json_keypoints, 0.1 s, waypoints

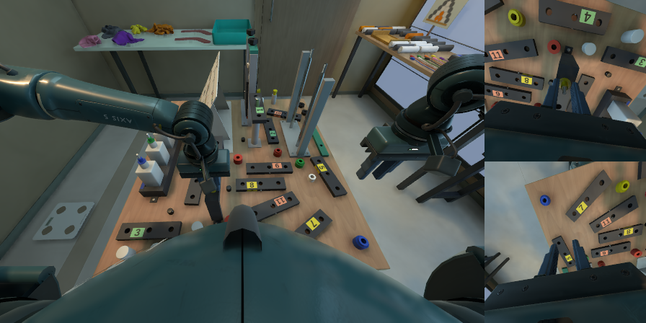R 335 -298 231, 1 0 -100, -1 100 0, 28. L 348 84 156, 1 0 -100, -5 100 0, 23. Base. Head 0 50. Camera 106 0 546, 64 0 -77, 0 -100 0
{"right": {"points": [334.4, -298.1, 350.5, 335.4, -321.8, 230.4, 335.1, -273.5, 230.6]}, "left": {"points": [346.7, 84.2, 275.7, 346.5, 105.6, 155.7, 348.5, 62.7, 155.7]}, "base": [0.0, 0.0, 0.000], "head": [0.001, 0.873]}

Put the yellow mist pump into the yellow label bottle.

{"right": {"points": [334.3, -297.7, 350.7, 335.3, -321.9, 230.6, 334.9, -272.7, 230.7]}, "left": {"points": [346.7, 84.1, 276.4, 347.1, 98.7, 156.4, 348.2, 69.4, 156.4]}, "base": [-0.1, -0.4, 0.000], "head": [0.002, 0.861]}
